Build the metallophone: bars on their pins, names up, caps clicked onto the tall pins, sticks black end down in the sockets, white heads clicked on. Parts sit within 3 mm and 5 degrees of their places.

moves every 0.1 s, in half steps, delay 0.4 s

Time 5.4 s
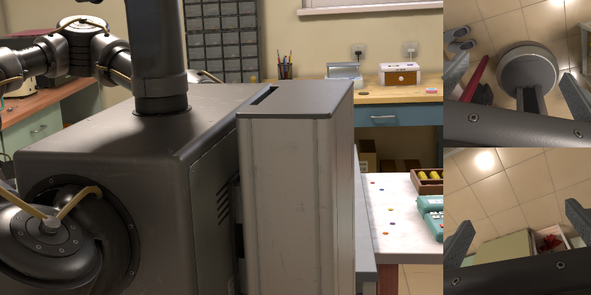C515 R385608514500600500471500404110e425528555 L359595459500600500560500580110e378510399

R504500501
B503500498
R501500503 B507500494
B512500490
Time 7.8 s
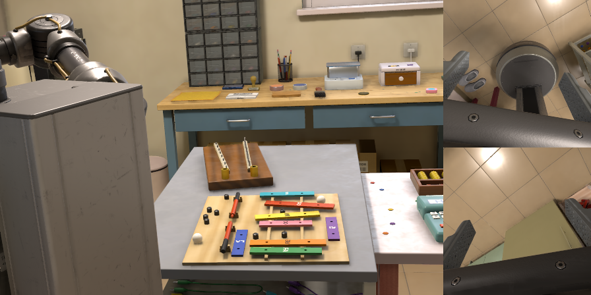C515 R352608574500600500442500419110e405528600 L310595530500600500583500556110e309510469

B576496443
B577495441
B578495441
B576495443
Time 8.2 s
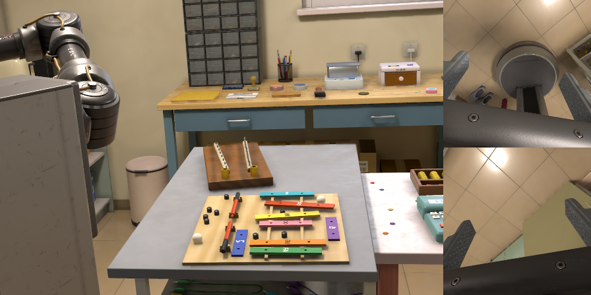C515 R349608604500600500429500430110e406528621 L300595568500600500591500541110e289510508

B577496444
B576496443
B576495443
B574495443
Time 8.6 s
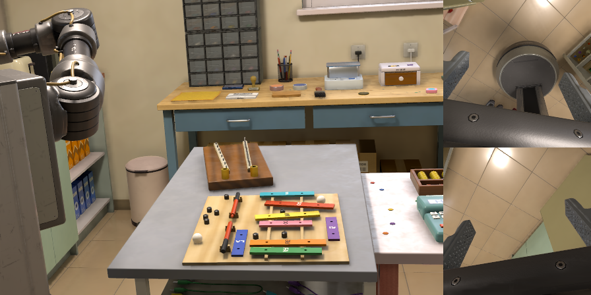C515 R351608640500600500417500445110e412528648 L297595614500600500597500523110e273510563

B574496445
B572496447
B569496448
B567496449
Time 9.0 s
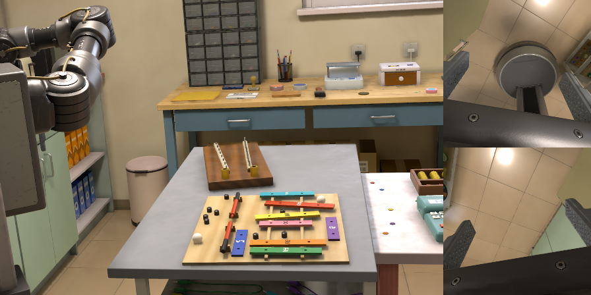C515 R360608670500600500408500460110e421528667 L301595654500600500600500505110e269510608

B564496452
B562497454
B559497458
B558497459
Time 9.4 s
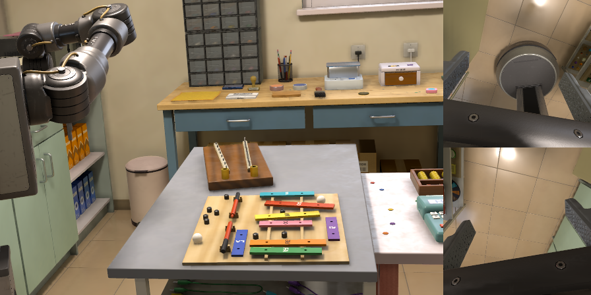C515 R372608697500600500403500475110e431528684 L312595691500600500599500489110e272510650

B553497461
B550498465
L501498498 B546498469
B543498471
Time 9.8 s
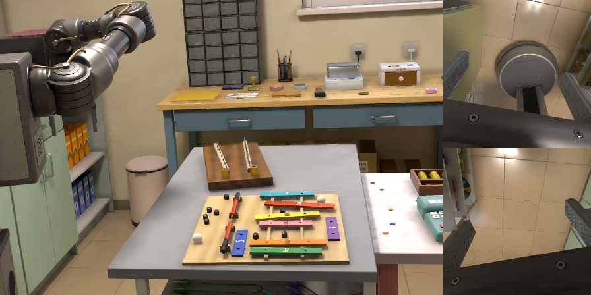C515 R386608718500600500401500490110e443528697 L326595721500600500597500475110e281510685

B538499473
B534499478
B531499481
R499498497 B527499483
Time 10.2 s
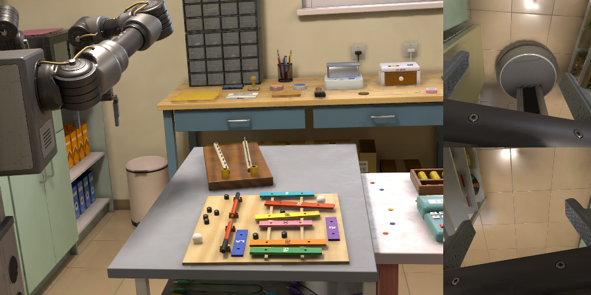C515 R400608734500600500400500501110e454528706 L340595743500600500593500464110e291510712

R497500501 L498500499500498500500 B521500488
R496498499 B517500490
B513500492
B509500494
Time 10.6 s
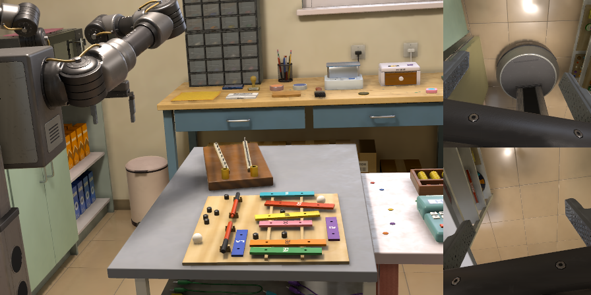C515 R409608742500600500400500508110e459528710 L350595756500600500591500458110e297510725

B504500496
hold
hold
hold
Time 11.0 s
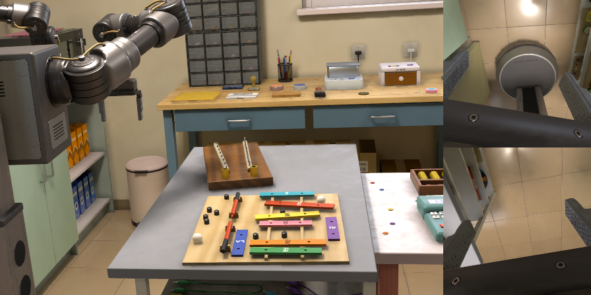C515 R414608748500600500401500511110e463528714 L355595764500600500590500456110e301510735

hold
hold
L500500500
hold
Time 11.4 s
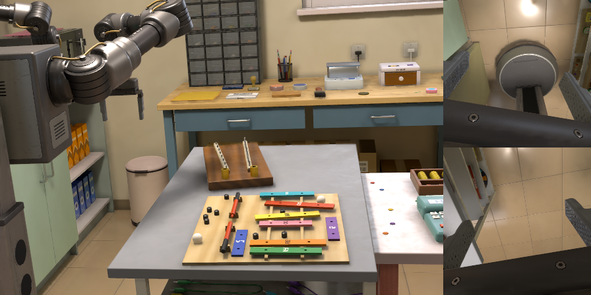C515 R414608749500600500401500512110e463528715 L356595764500600500589500455110e302510736

hold
hold
hold
B502500499
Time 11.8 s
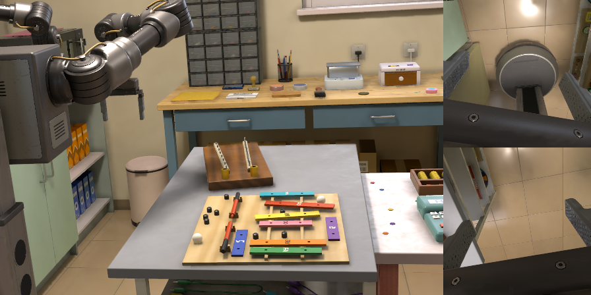C515 R415608749500600500401500512110e463528715 L356595764500600500589500455110e302510736

B508500495
B518500490
B529500484
B540499480
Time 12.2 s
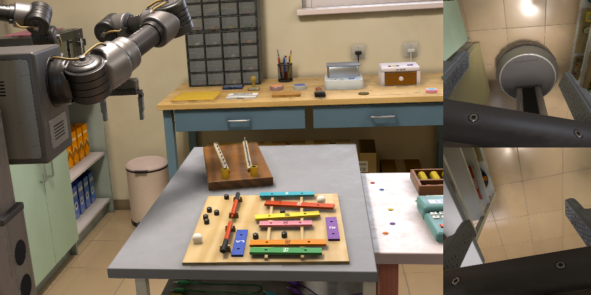C515 R415608749500600500401500512110e464528715 L357594764500600500589500455110e302510736

B549499475
B556499471
R502502501 B561499467
L503500499 B566498461
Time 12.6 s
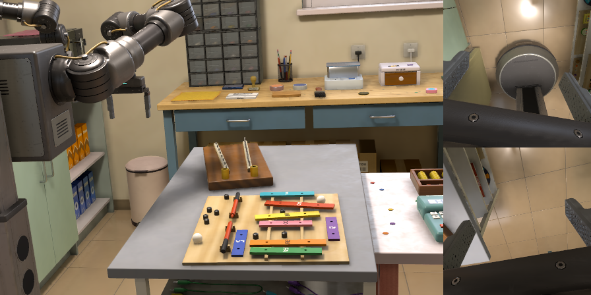C515 R422608756500600500402500517110e470528719 L365594774500600500587500450110e309510750

B567498460
B568498460
B567498461
B563498462
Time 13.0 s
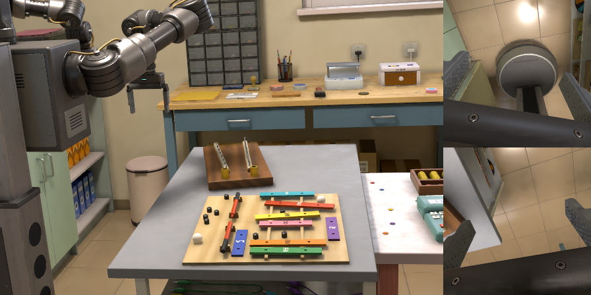C515 R439608773500600500404500527110e482528732 L383594797500600500582500442110e326510778

B557498466
B550498470
B541499476
B532499482
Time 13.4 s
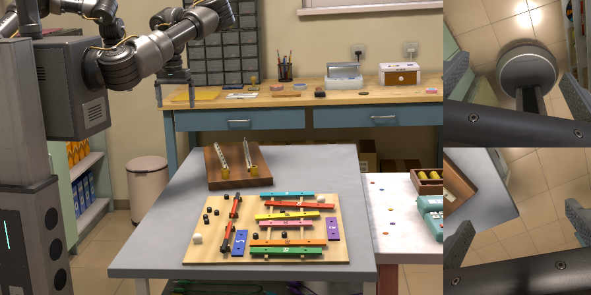C515 R460609789500600500407500538110e498528743 L408595820500600500574500433110e348511806

R496496499 L494496498 B520499489
B509500494
B502500493
B500500482
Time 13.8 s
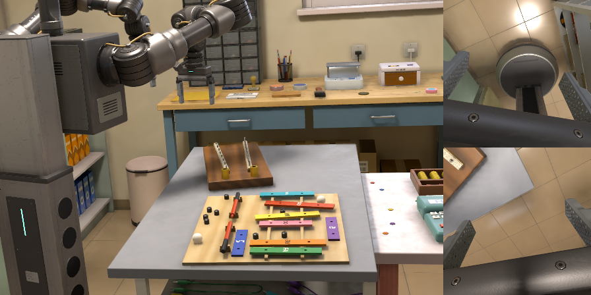C515 R475609799499600500410499544110e509528750 L425595833500600500569500428110e364511824

B500500468
R505502497 L507502498 B500500455
B500500445
B500500436
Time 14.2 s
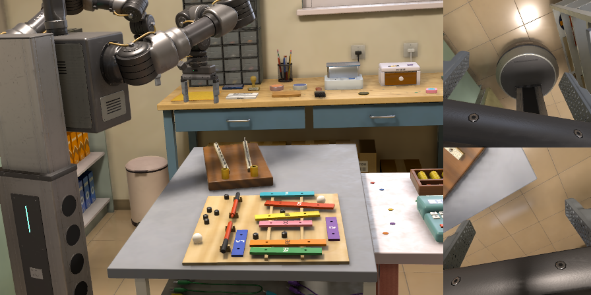C515 R476608799500600500411500546110e510528751 L427594834500600500568500427110e366510826

R499498496 B500500429
L499498497 B500500425
B499500423
B499500423
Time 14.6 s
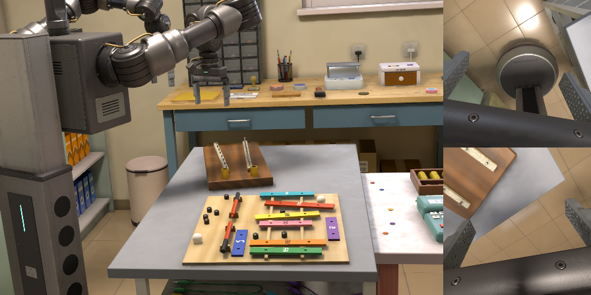C515 R490608781500600500420500560110e515528727 L447595823500600500555500417110e386511825

B500500426
B500500431
B500500438
B500500448
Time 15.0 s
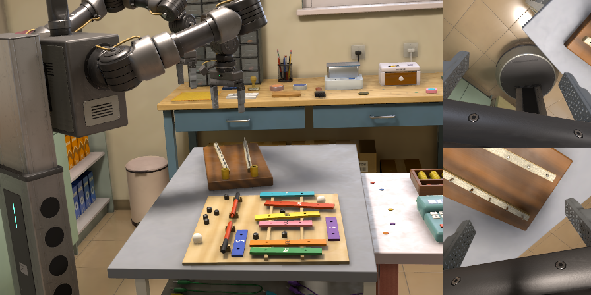C515 R501608756500600500433500574110e516528702 L467595806500600500538500407110e404511821

B500500459
R499500504 L499500504 B500499472
B500499485
R498498506 L496500505
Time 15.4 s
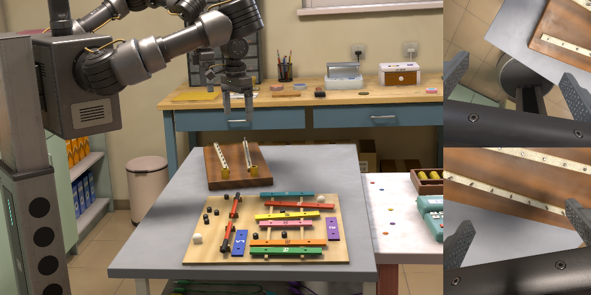C515 R507608729500600500449499586110e511528673 L484595785500600500519500402110e426511812

hold
hold
R500500500
hold
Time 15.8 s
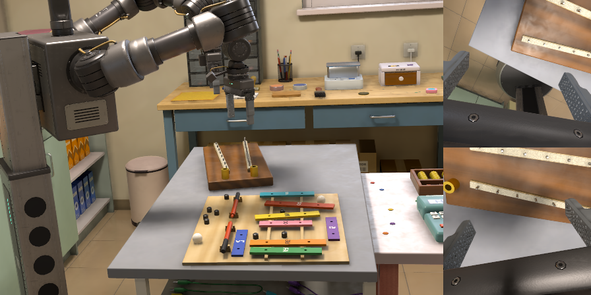C515 R508608720500600501455499589110e507528661 L489595777500600500512500401110e435511807

hold
hold
R501500498500500500460 B500500500
R506504481500496500460e497492482 L497500503
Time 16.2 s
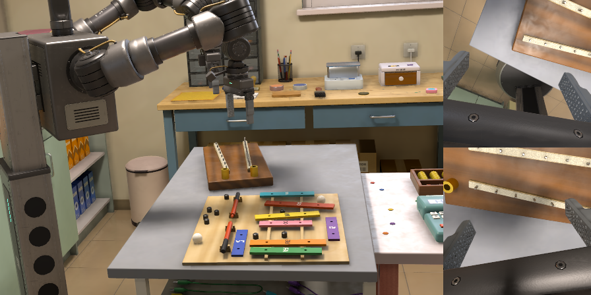C515 R508608721500600500455500589110e507528661 L489595778500600500512500401110e435511807

R516508459500490500460e493482464 L493500508
R527514429500484500500e486470439 L489500515
R535518406500480500460e483470423 L482498524
R539522393500476500460e483486410 L477498532
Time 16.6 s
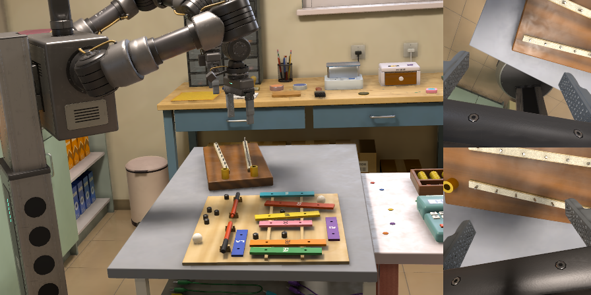C515 R508608720500600500455500589110e507528661 L489595778500600500512500401110e435511807

R540524391500476500471e486506407 L471498539
R542524390500476500500e485520409 L466500546
R542522390498476499500e482522412 L464500551
R542524392498476499500e480524420 L461500557
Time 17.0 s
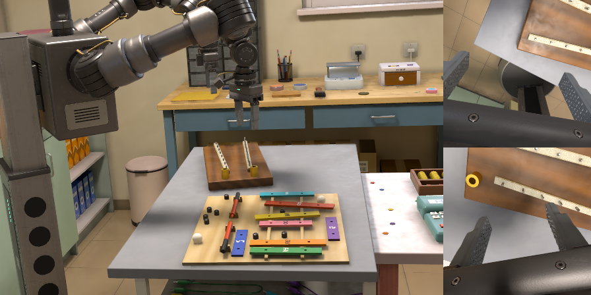C515 R515612703500600500443499582052e504523646 L485594782500600500512500401110e432510812

R542522392498476499500e479528422 L457500560
R542522392498474499500e478532426 L454498565
R540524391498474499500e476532431 L452500564
R540524389498476499500e476530439 L451500566
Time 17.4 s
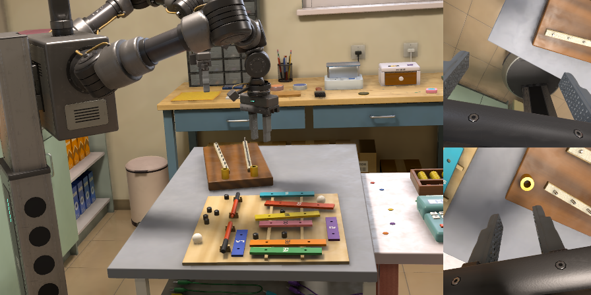C515 R523617681499600500430499572038e500527628 L479595792500600500512500401110e426509822

R542522392500476500500e474520445 L451500568
R542522392500476500500 L452500569
R542524392498474499500 L453500567
R541522393499474497500 L454500563
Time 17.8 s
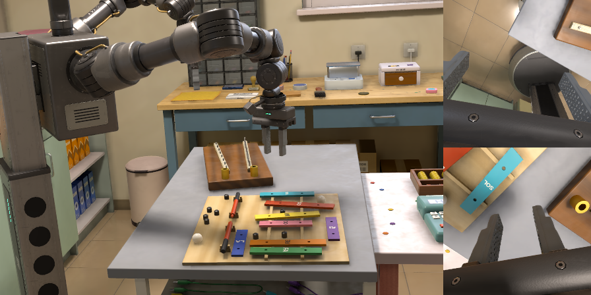C515 R531622659499600500419500559038e495533614 L469595805500600500512500401110e417508834

R542524392499474497500 L455500561
R542524392498476499500 L458500558
R542522392498476499500e499530491 L461500555e453498527
R541522393498476499500e503530497 L465500550
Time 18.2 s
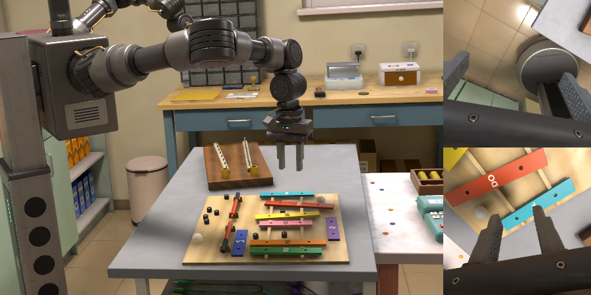C515 R538626640499600500411499546038e492536608 L461595817500600500512500401110e409509841

R541524393498476499500e512534508 L469500543
R540526402500478500500e519534519 L474498534
R537528413500480500500e528534530 L480500529
R529530436499484497500e524536535 L486500523
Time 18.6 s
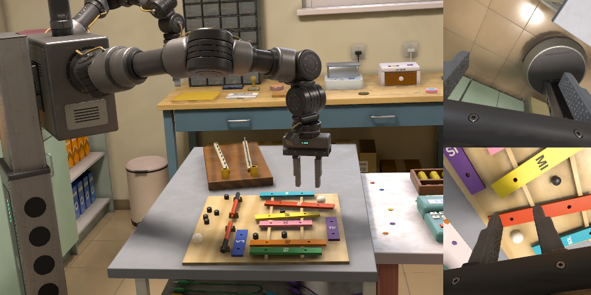C515 R546630619499600500405500530038e490541604 L453595828500600500512500401110e398510849

R522530457499488497500e522536530 L491500516
R511522478e510526520
hold
hold
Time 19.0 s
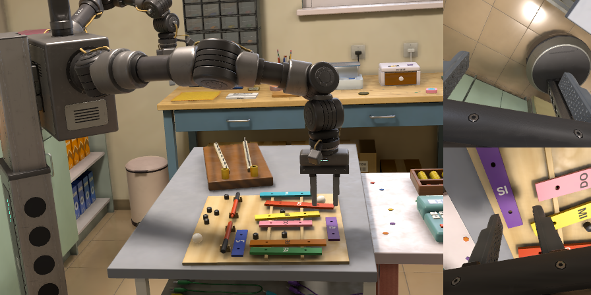C515 R554636598500600500401500515038e495550609 L448595835500600500512500401110e391510853

hold
hold
hold
R500512500
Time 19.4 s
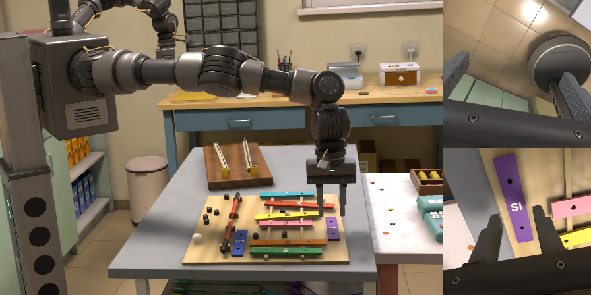C515 R555639595500600500401500512038e497553611 L448595836500600500512500401110e390510853

R500524500
R501534503499498502500
R501534503
R502532501
R500524500e502522507 L499500502
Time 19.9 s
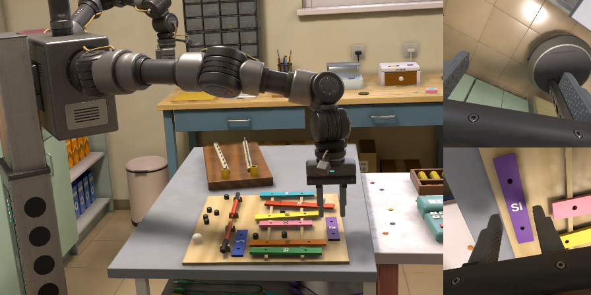C515 R555640595500600500401500512038e497553611 L448595836500600500512500401110e390510853

R500514500e501516504
Re500506500
hold
R500498500500500500483
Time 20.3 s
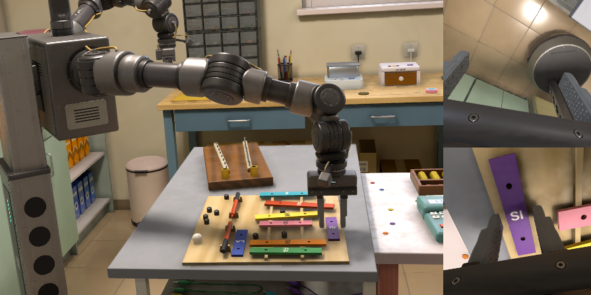C515 R555648595499600499401500512038e499559614 L448595836500600500512500401110e390510853

hold
hold
hold
hold
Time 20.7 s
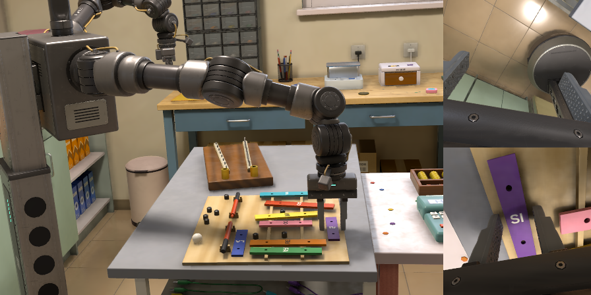C515 R555648595500600499401500512038e499560614 L448595836500600500512500401110e390510853

R500500500500500500494
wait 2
R499480502
R496460507500498500500
R484446530500488500500
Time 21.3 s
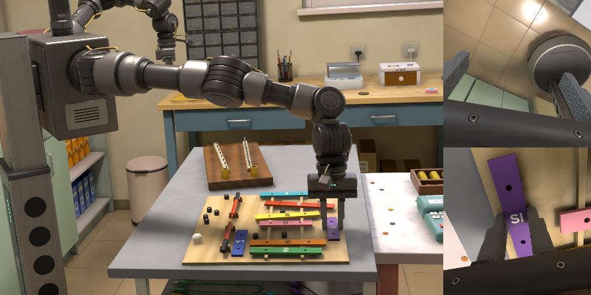C515 R555648595499600499401500511025e499560614 L448595836500600500512500401110e390510853

R471448558500474500500
R464458579500464500500
R459472588500462500500
R458484591502462501500
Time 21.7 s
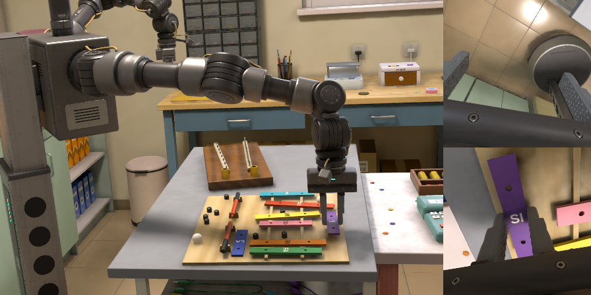C515 R554642598500600499400500509025e497555611 L448595836500600500512500401110e390510853

R458490591502460501500
R457492593502460501500
R457492593499460502500
R457492593499460502500
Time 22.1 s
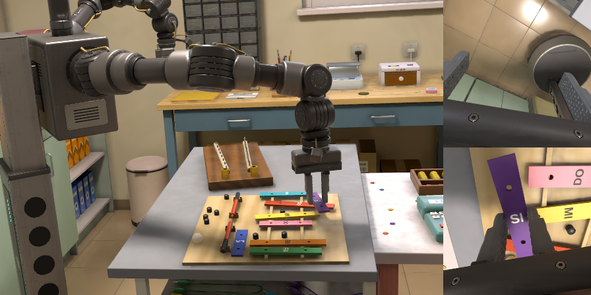C515 R548636612500600499401500487025e491550603 L448595836500600500512500401110e390510853

R457494593501460503500e512484516
R458494591502460501500e514484521
R458492591502460501500
R457492593500460500500
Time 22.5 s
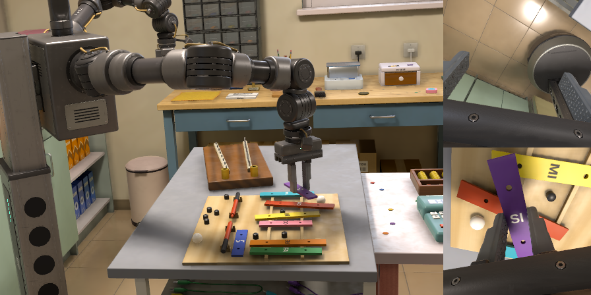C515 R539634632501600499410500457025e490549602 L448595836500600500512500401110e390510853

R458494591500460500500
R460494592502460501500e528472551
R458494591501460503500
R458490591499460502500
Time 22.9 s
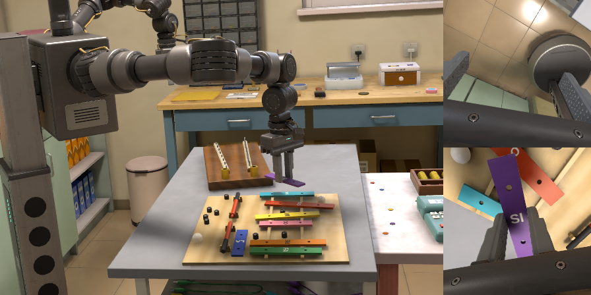C515 R530633651501600499425500434025e493546607 L448595836500600500512500401110e390510853

R457492593500460500500
R460492592502460501500
R458494589502460501500e525482571
R458494589500460500500
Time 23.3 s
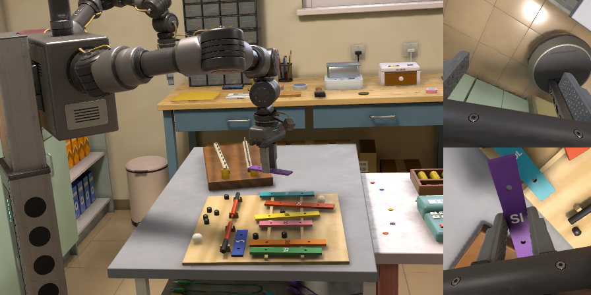C515 R523632666501600499443500418025e498542614 L448595836500600500512500401110e390510853

R458492589500462500500
R459494588500462500500
R463498582500466500500
R466502573500468500500
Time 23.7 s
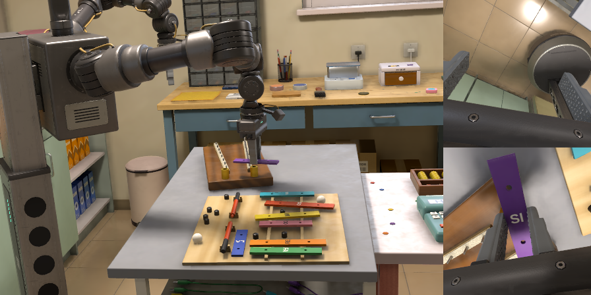C515 R514630687501600499471500404025e505538632 L448595836500600500512500401110e390510853

R471506564502472501500
R478516548501478503500e506506552
R486524531500486500500e505508537
R493518515500494500500
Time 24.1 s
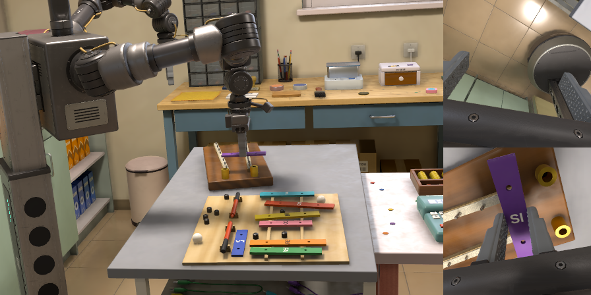C515 R506630704501600499495499400025e508537648 L448595836500600500512500401110e390510853

hold
hold
hold
hold
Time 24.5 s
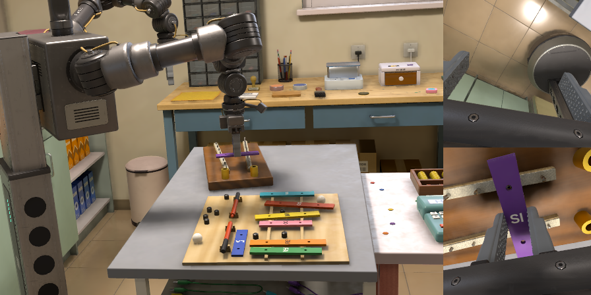C515 R503634711501600500506499400025e509538657 L448595836500600500512500401110e390510853

R498502499
R496506499
R496510499
R498514499501498498500
R500516500
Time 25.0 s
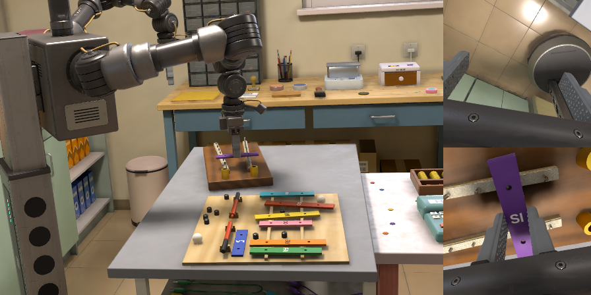C515 R503634711501600500506500400025e509538656 L448595836500600500512500401110e390510853

R500518500
R500516500
R500514500
R501510498
